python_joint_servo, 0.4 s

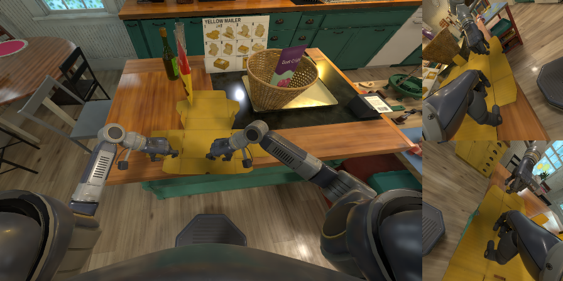R joints 48 46 -92 97 70 -64 -43, 392 -36 16, 1 1 -100, 7 100 1, 14, tips 17 27 106, 17 68 108, 6 43 74, -9 40 66, -21 39 59. L joints 77 34 -79 97 73 -87 -68, 392 194 28, 1 -7 -100, -18 98 -8, 30, tips 16 -16 107, 16 -78 108, 6 -43 74, -10 -40 66, -22 -39 59. Torso joints 640. Base. Head 0 57. Camera 102 0 627, 54 0 -84, 0 -100 0
right.servo_j([0.845, 0.800, -1.613, 1.696, 1.218, -1.114, -0.750])
right.gripper.move(0.014)
right.move_thumb(0.017, 0.027, 0.106)
right.move_index(0.017, 0.068, 0.108)
right.move_middle(0.006, 0.043, 0.074)
right.move_ring(-0.009, 0.040, 0.066)
right.move_little(-0.021, 0.039, 0.059)
left.servo_j([1.344, 0.589, -1.382, 1.695, 1.271, -1.527, -1.195])
left.gripper.move(0.030)
left.move_thumb(0.016, -0.016, 0.107)
left.move_index(0.016, -0.078, 0.108)
left.move_middle(0.006, -0.043, 0.074)
left.move_ring(-0.010, -0.040, 0.066)
left.move_little(-0.022, -0.039, 0.059)
torso.move(0.640)
base.move(0.000, 0.000, 0.000)
head.move(-0.004, 0.997)

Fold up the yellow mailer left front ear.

right.servo_j([0.847, 0.779, -1.652, 1.641, 1.218, -1.078, -0.796])
right.move_thumb(0.018, 0.027, 0.106)
right.move_ring(-0.010, 0.040, 0.066)
left.servo_j([1.371, 0.545, -1.423, 1.617, 1.231, -1.485, -1.283])
left.move_ring(-0.010, -0.041, 0.066)
left.move_little(-0.021, -0.040, 0.059)
head.move(-0.003, 0.995)
